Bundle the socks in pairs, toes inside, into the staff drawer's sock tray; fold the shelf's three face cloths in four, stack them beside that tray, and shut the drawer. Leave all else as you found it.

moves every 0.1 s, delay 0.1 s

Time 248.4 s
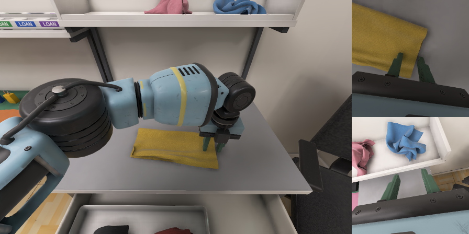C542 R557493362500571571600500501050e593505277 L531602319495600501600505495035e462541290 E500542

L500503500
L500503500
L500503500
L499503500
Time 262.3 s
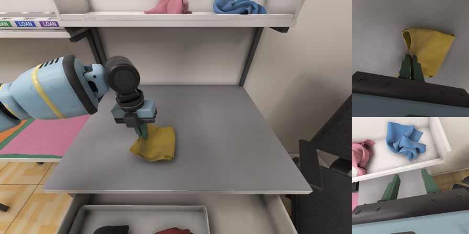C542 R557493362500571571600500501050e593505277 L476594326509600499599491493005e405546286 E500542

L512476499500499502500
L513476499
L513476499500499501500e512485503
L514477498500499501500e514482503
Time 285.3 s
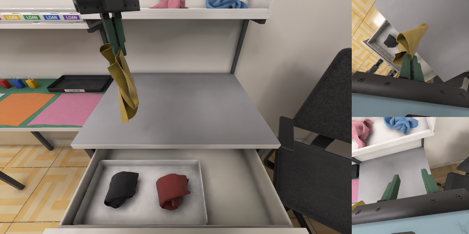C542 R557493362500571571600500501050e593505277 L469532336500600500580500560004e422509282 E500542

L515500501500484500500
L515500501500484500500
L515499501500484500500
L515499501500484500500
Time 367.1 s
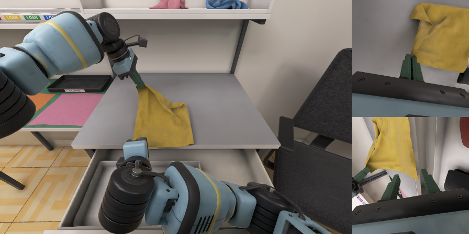C542 R476595314488556582508583445050e552598274 L468575374534593517504517401002e428535292 E500542

Re504491507
L500500500
hold
hold
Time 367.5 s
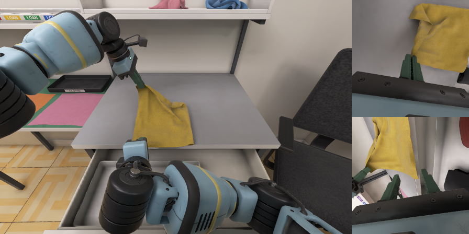C542 R476595313488556582508583445050e553596276 L468575374534593517504517401002e428535292 E500542

hold
hold
R500500500e502495504
Re505485512
Re507477516
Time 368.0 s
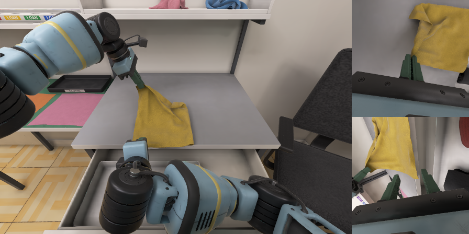C542 R475595313488556582508583445050e553595276 L468575374534593517504517401002e428535292 E500542

Re507474517
R500499500e505474515
Re504479512
hold
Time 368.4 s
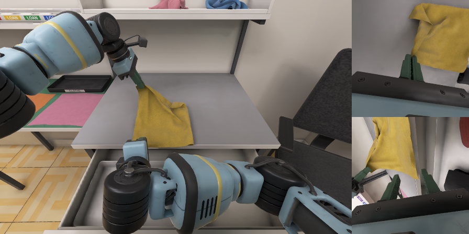C542 R476595313488556582508583445050e555585283 L468575374534593517504517401002e428535292 E500542

hold
hold
R499501500499498499500
R498501501499495498500e502504498
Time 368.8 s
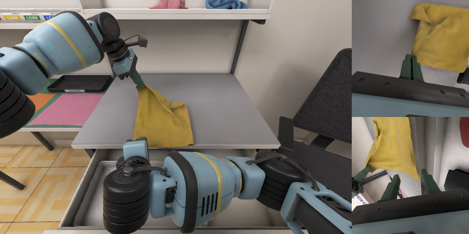C542 R476595313488556582508583444050e556582285 L468575374534593517504517401002e428535292 E500542

R497501501498493496500e503508496
R497502501498491495497e502510495
R496502501498490494500e502510495
R495502501497489494500e502509495
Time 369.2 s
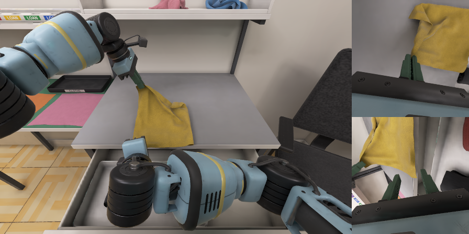C542 R474596314483559579520580444047e557584284 L468575374534593517504517401002e428535292 E500542

R495501501497488493500e503503499
R496501502497488493500e505497502
R496501502497489494500e505494504
R497501501497490495497e505493504
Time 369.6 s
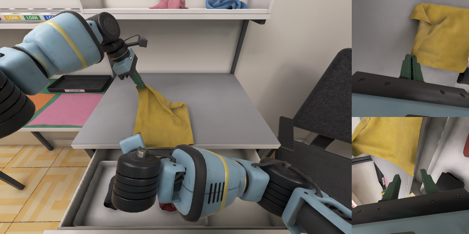C542 R472596314476565572537575445047e558586283 L468575374534593517504517401002e428535292 E500542

R497502501498492496497
R498501501499494497500
hold
hold
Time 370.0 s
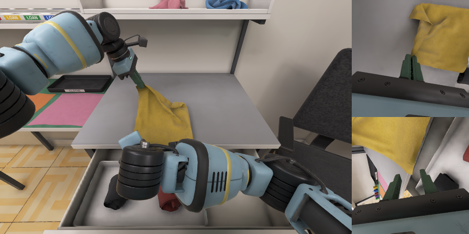C542 R471597315472568568547571448044e560584284 L468575374534593517504517401002e428535292 E500542

hold
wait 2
Re501492504
R499500500e504480509
Re505472512
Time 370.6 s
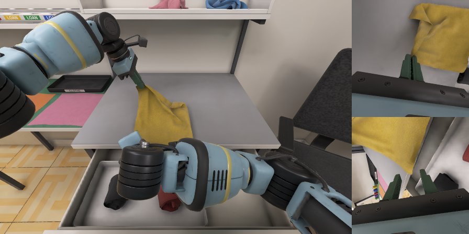C542 R471597314472568568547571448044e560583285 L468575374534593517504517401002e428535292 E500542

R500499500e505469512
Re505468511
Re503467510
Re501468508
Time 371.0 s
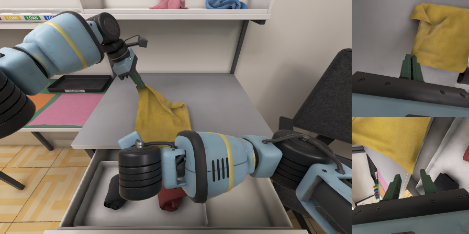C542 R471597314472568568547571448044e562570290 L468575374534593517504517401002e428535292 E500542

Re501471506
hold
hold
R500500500
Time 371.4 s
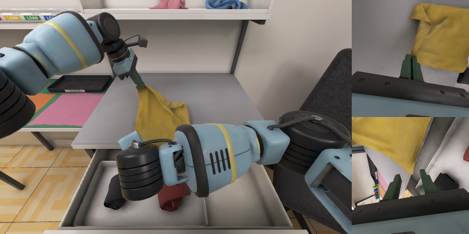C542 R471597314472568568547571448044e563559292 L468575374534593517504517401002e428535292 E500542

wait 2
R500500501
R499502502
R498504503
R498504503e499508499
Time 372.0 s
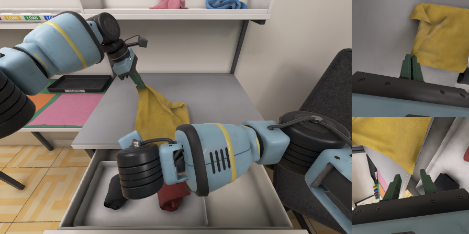C542 R471597315472568568547571448044e563559292 L468575374534593517504517401002e428535292 E500542

R498504504e499511498
R498504504e498511498
R497504504e498510498
R497504504e498509498
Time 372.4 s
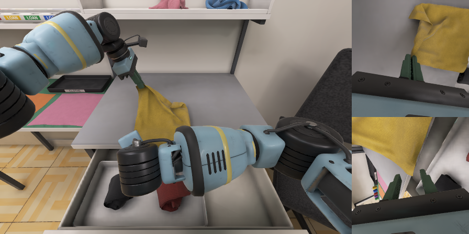C542 R470599316472568568547571448044e562563292 L468575374534593517504517401002e428535292 E500542

R498503504e498508498
R498503503e498508498
R498504503e498508498
R498504504e498509497
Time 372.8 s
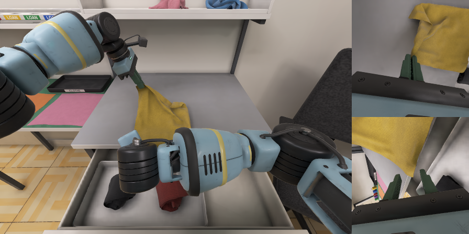C542 R469600318472568568547571448044e561566291 L468575374534593517504517401002e428535292 E500542

R498504504e498507498
R498504503e498506498
R498504503e498507498
R498503504e498507497
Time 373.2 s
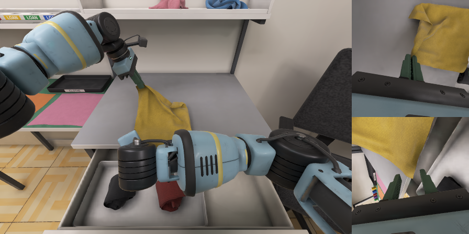C542 R468602319472568568547571448044e560570290 L468575374534593517504517401002e428535292 E500542

R498504504e497508497
R497504504e497506498
R497505504e497505499
R498504504e498503499
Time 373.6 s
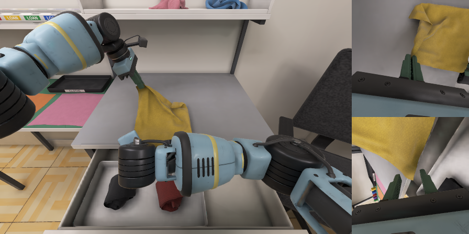C542 R467604321472568568547571448044e559573289 L468575374534593517504517401002e428535292 E500542

R498504503
R498503503
R498504503
hold
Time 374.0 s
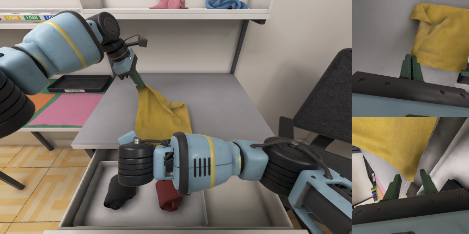C542 R466605323472568568547571448044e559574288 L468575374534593517504517401002e428535292 E500542

R499501501
hold
hold
R500498499499500499486
R500497499499500499474
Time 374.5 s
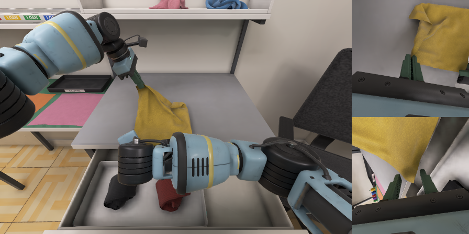C542 R465606323472568568547571448044e558574288 L468575374534593517504517401002e428535292 E500542

R500497499
hold
hold
R500500500500500500491
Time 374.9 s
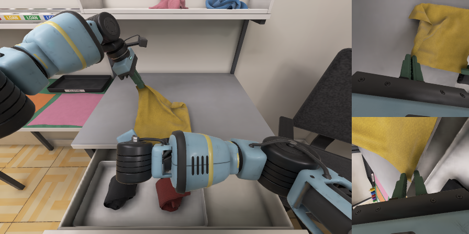C542 R465605323473569567548570448018e558573288 L468575374534593517504517401002e428535292 E500542

R500498500
R500496500
hold
R500499500
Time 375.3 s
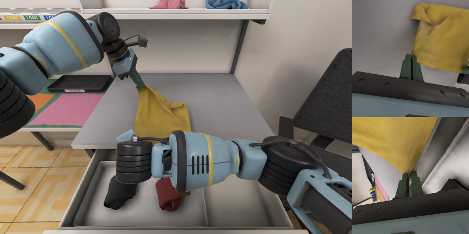C542 R465604323473569567548570447008e558573288 L468575374534593517504517401002e428535292 E500542

R500500500500500500495
hold
hold
hold
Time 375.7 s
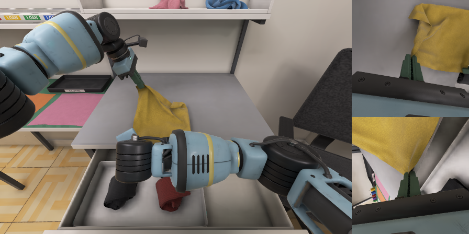C542 R465604323473569567548570448002e558573289 L468575374534593517504517401002e428535292 E500542

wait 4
R504494498500498500500 L499497497499498499500
R509488496500496501500 L498493494498495498500
R514481494500494501500 L496489491497492496500
R517476492500493501500e525487504 L495487489496490495500
